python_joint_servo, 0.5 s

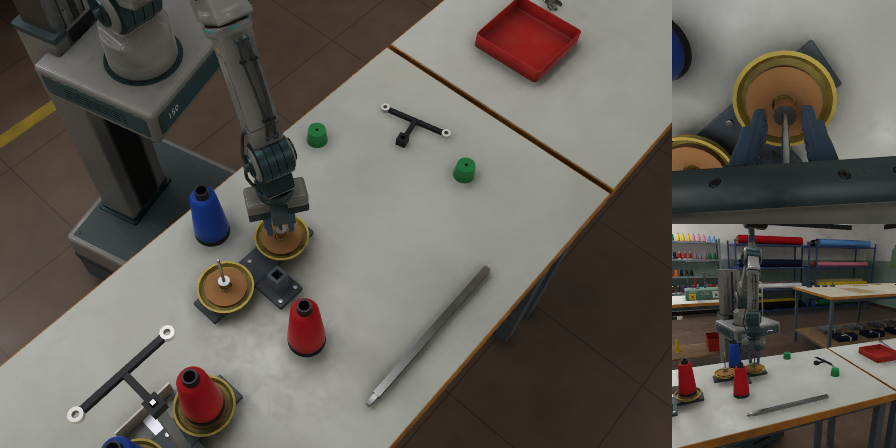R joints 16 39 -9 112 12 30 14, 493 -191 71, 1 0 -100, 75 66 1, 31. Torso joints 536. Base. Camera 911 -770 1264, -23 46 -86, 89 46 0
arm.servo_j([0.288, 0.678, -0.161, 1.952, 0.213, 0.521, 0.251])
arm.gripper.move(0.031)
torso.move(0.536)
base.move(0.000, 0.000, 0.000)

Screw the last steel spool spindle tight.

arm.servo_j([0.517, 0.678, 0.126, 1.948, -0.144, 0.525, -0.598])
